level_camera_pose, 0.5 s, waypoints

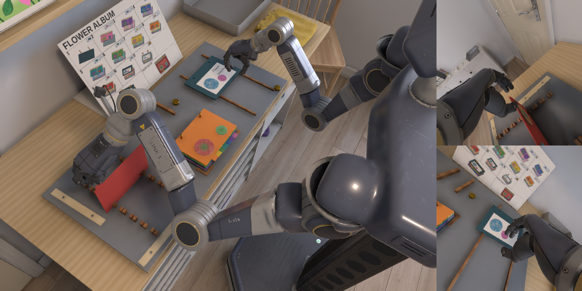R 122 813 876, 0 100 0, -84 0 54, 30, tips 15 24 124, 23 69 125, 7 69 125, -10 40 66, -22 39 59. L -259 747 405, -15 99 -2, 70 12 70, 30, tips 15 -24 124, 23 -69 125, 7 -70 125, -10 -40 66, -21 -39 60. Base. Camera 941, 6 83 56, 100 -7 0
R530703469500600500416500554030t500500500i500500500m500500500r500500500l500500500 L435687351485599498570512570030t500500500i500500500m500500500r500500500l500500500 B500500500

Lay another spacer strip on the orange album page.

R531703469t500501500m500500501 L417695345500600499550501587030t500501500
